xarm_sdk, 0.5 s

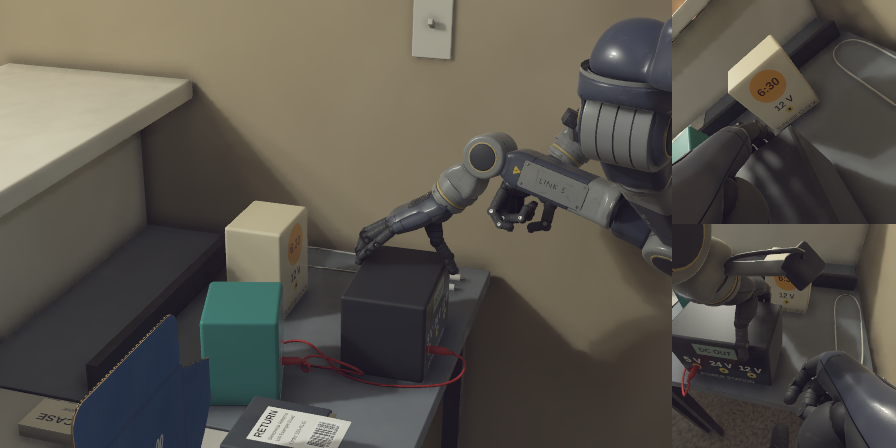R 399 4 157, -34 44 -83, 89 44 -13, 10, tips 17 29 106, 18 65 108, 6 44 74, -10 40 66, -22 39 60. L 490 163 118, 3 2 -100, -83 -56 -3, 96, tips 16 23 117, 21 -122 113, 4 -122 115, -13 -122 112, -28 -115 94. Base. Camera -587 1222 831, 70 -59 -39, -64 -77 0
right.set_servo_cartesian([398.9, 4.4, 156.9, -170.9, -32.6, 111.6])
right.set_gripper_position(91)
right.move_thumb(17.3, 29.0, 106.4)
right.move_index(17.6, 64.9, 107.6)
right.move_middle(6.0, 43.6, 74.3)
right.move_ring(-9.7, 40.2, 66.4)
right.move_little(-21.6, 39.4, 60.0)
left.set_servo_cartesian([489.6, 163.2, 117.7, -178.1, 0.1, -56.1])
left.set_gripper_position(850)
left.move_thumb(15.5, 22.9, 116.6)
left.move_index(20.8, -122.1, 112.6)
left.move_middle(3.8, -121.8, 114.9)
left.move_ring(-12.8, -122.1, 111.6)
left.move_little(-28.1, -115.4, 93.9)
base.move(0.0, 0.0, 0.0)

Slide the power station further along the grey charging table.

right.set_servo_cartesian([399.2, 3.7, 156.6, -170.9, -32.6, 111.6])
right.set_gripper_position(95)
right.move_thumb(17.1, 28.3, 106.2)
right.move_index(17.5, 65.0, 107.6)
right.move_middle(6.0, 43.6, 74.4)
right.move_ring(-9.7, 40.2, 66.5)
right.move_little(-21.5, 39.4, 60.0)
left.set_servo_cartesian([483.9, 171.8, 114.4, -178.0, 0.1, -56.0])
left.move_thumb(16.0, -10.3, 125.8)
left.move_index(19.9, -102.2, 120.6)
left.move_middle(3.7, -105.8, 119.5)
left.move_ring(-12.6, -112.3, 115.9)
left.move_little(-28.1, -114.1, 95.2)
